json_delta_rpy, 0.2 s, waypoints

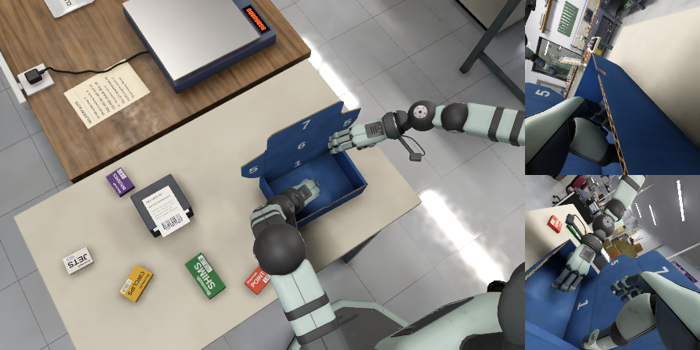R 548 -100 154, 24 29 -92, 19 92 34, 73, tips 13 -2 105, 18 83 106, 4 84 105, -10 82 102. L 519 23 18, 25 -8 -97, -14 98 -11, 29, tips 13 -19 104, 18 -61 106, 4 -60 105, -10 -61 102. Base. Camera 211 340 1210, 32 -19 -93, -45 -89 3

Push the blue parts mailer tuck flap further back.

{"right": {"position": {"x": 0.2, "y": 22.4, "z": 50.0}, "rotation": {"roll": 11.9, "pitch": -1.8, "yaw": -11.6}, "grip": 0.88, "thumb": {"thumb_x": 0.1, "thumb_y": -0.2, "thumb_z": 0.2}, "index": {"index_x": 0.0, "index_y": -1.1, "index_z": 0.0}, "middle": {"middle_x": 0.0, "middle_y": -2.5, "middle_z": 0.0}}, "left": {"position": {"x": -2.0, "y": 1.5, "z": -18.1}, "rotation": {"roll": -0.8, "pitch": 1.5, "yaw": -0.7}, "thumb": {"thumb_x": 8.1, "thumb_y": 1.8, "thumb_z": 1.0}, "index": {"index_x": 0.0, "index_y": 0.1, "index_z": 0.0}, "middle": {"middle_x": 0.0, "middle_y": -0.2, "middle_z": 0.1}, "ring": {"ring_x": 0.0, "ring_y": 0.4, "ring_z": 0.0}}, "base": {"forward": 0.0, "left": 0.1, "turn_left": 0.0}}
